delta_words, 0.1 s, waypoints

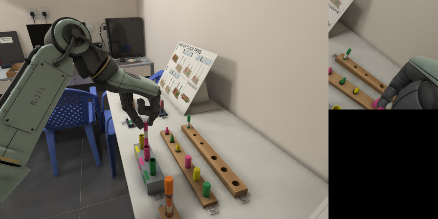R -59 275 467, 7 100 3, 94 -8 32, 0, tips 20 45 149, 22 70 150, 8 54 76, -13 51 67. Camera 450, -1 45 89, 100 2 0

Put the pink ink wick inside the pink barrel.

R down 6 tipaway 0t501509497i501491497m500499500r500500500
